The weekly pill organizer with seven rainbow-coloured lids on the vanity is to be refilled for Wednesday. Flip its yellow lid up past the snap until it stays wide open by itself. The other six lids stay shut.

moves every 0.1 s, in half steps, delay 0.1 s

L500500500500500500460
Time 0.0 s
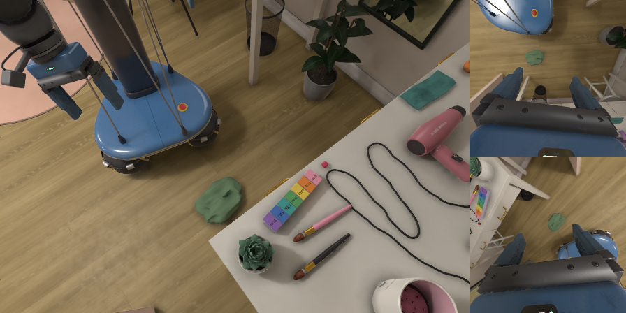C565 R425623336527592472404527496094e355588407 L481621420500600500592500539094e429585476

L506498487499504496460
L516498468499510490460
L527496446498518484500
L536494426495524480460
L541494416495524478460
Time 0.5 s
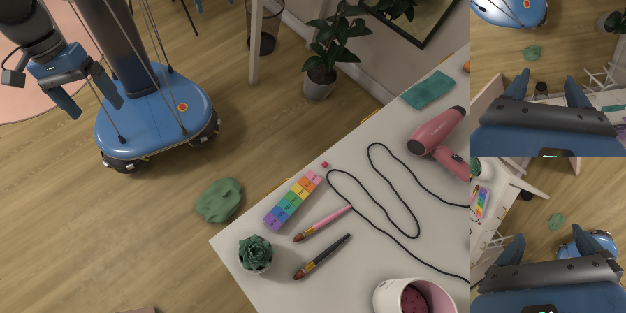C565 R425623336527592472404527496094e355588407 L485621411509600498595492530063e433586474

L541494414495526476460
L541494414495526476500
L541492414495526476500
L543492413495526476500
L543492413495526476500
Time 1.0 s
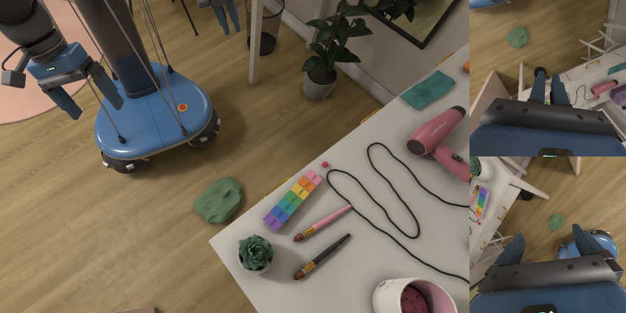C565 R425623336527592472404527496094e355588407 L496619387528595489596472507016e444589462

L540492412495526476500
L539492412495526476500
L539492414495526476500
L541490416495526475500
L539490416495526475500
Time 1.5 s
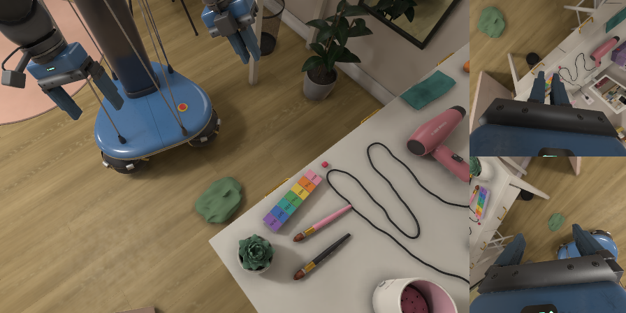C565 R425623336527592472404527496094e355588407 L507617363545586477586452486016e450589449

L537492416495526476500
L537492418495526476500
L536492420495526476500
L534492423495526476500
L532492425497526476500
